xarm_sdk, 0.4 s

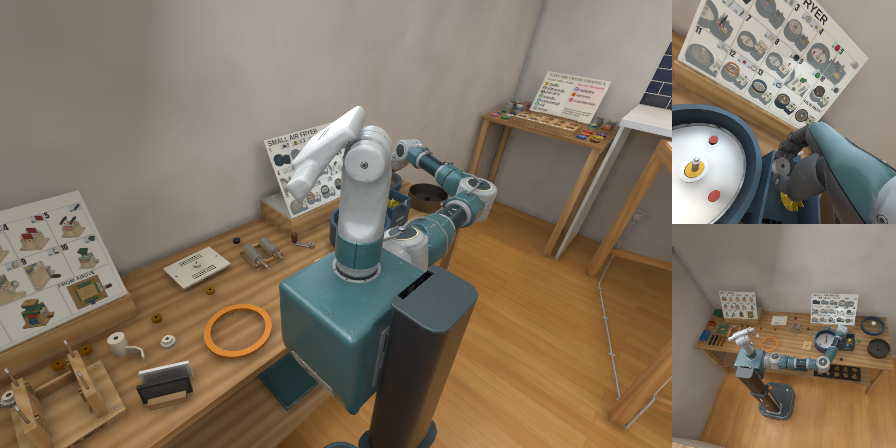R 476 -634 180, -1 0 -100, 98 -18 -1, 19, tips 14 31 125, 24 63 125, 6 66 125, -10 43 56, -22 42 51. Base. Camera -228 352 815, 57 -61 -55, -71 -70 5
arm.set_servo_cartesian([475.7, -634.4, 179.8, -179.5, 0.1, 79.8])
arm.set_gripper_position(169)
arm.move_thumb(13.9, 30.6, 124.5)
arm.move_index(24.3, 63.5, 125.4)
arm.move_middle(5.6, 65.9, 125.4)
arm.move_ring(-10.0, 43.0, 56.1)
arm.move_little(-21.9, 42.0, 51.0)
base.move(0.0, 0.0, 0.0)

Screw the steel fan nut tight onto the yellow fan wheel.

arm.set_servo_cartesian([465.0, -720.9, 161.1, -179.7, 0.4, 79.8])
arm.set_gripper_position(40)
arm.move_thumb(16.8, 44.6, 120.5)
arm.move_index(22.4, 55.8, 124.0)
arm.move_middle(5.6, 58.9, 122.5)
arm.move_ring(-10.1, 43.3, 56.0)
arm.move_little(-21.6, 42.0, 50.9)
base.move(-0.1, 0.0, 0.0)
